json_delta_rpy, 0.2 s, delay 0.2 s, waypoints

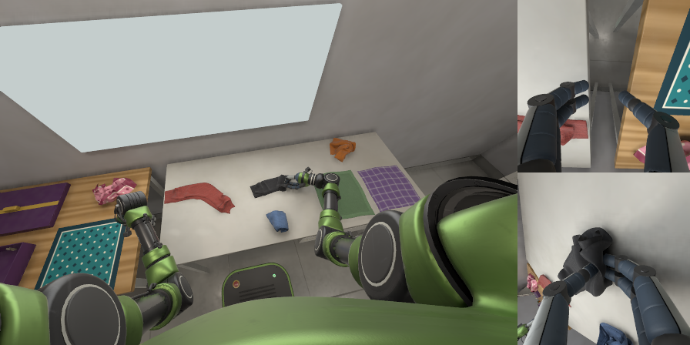R 554 -269 822, 33 50 -80, -44 -66 -60, 4, tips 0 -15 146, 12 6 147, -12 6 148. L 439 455 883, 0 0 -100, 3 100 0, 42, tips 0 30 145, 12 -29 147, -12 -29 147. Base. Head -11 57. Camera 102 -13 1701, 53 -10 -84, -19 -98 0

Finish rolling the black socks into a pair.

{"right": {"position": {"x": -4.9, "y": 0.9, "z": 10.0}, "rotation": {"roll": -4.1, "pitch": 2.7, "yaw": 3.9}, "grip": 0.00, "thumb": {"thumb_x": 0.0, "thumb_y": 29.0, "thumb_z": -15.0}, "index": {"index_x": 0.0, "index_y": -21.2, "index_z": -11.3}, "middle": {"middle_x": 0.0, "middle_y": -22.6, "middle_z": -12.6}}, "left": {"position": {"x": -0.1, "y": 0.3, "z": 0.2}, "rotation": {"roll": -0.4, "pitch": 0.0, "yaw": 0.1}, "grip": 0.34, "thumb": {"thumb_x": 0.0, "thumb_y": 0.1, "thumb_z": 0.0}, "index": {"index_x": 0.0, "index_y": -0.2, "index_z": 0.1}, "middle": {"middle_x": 0.0, "middle_y": 0.2, "middle_z": 0.0}}, "base": {"forward": 0.3, "left": 0.0, "turn_left": 0.0}}
